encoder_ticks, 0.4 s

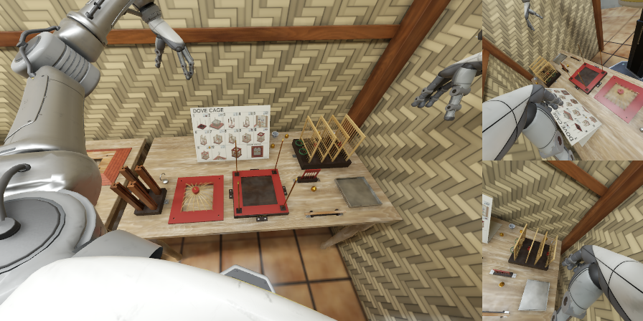R joints 90 76 -73 98 91 -79 43, 680 -362 476, -26 0 -97, 97 0 -26, 104, tips 9 -10 133, 25 112 135, 6 113 135, -11 113 131. L joints 78 66 -45 62 104 -106 -61, 678 478 479, -5 25 -97, -16 95 25, 104, tips 9 10 133, 25 -112 135, 6 -113 135, -11 -113 131. Torso joints 816. Base. Camera 130 24 730, 61 20 -77, 31 -95 0
3072,2910,1220,3158,3079,1146,2536,104,9,-10,133,25,112,135,6,113,135,-11,113,131,2940,2804,1540,2755,3237,847,1355,104,9,10,133,25,-112,135,6,-113,135,-11,-113,131,816,0,0,2048

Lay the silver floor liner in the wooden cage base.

3055,2914,1210,3181,3045,1159,2589,104,9,-10,133,25,112,135,7,113,135,-11,113,131,2940,2804,1540,2755,3237,847,1355,104,9,10,133,25,-112,135,7,-113,135,-11,-113,131,816,0,0,2048
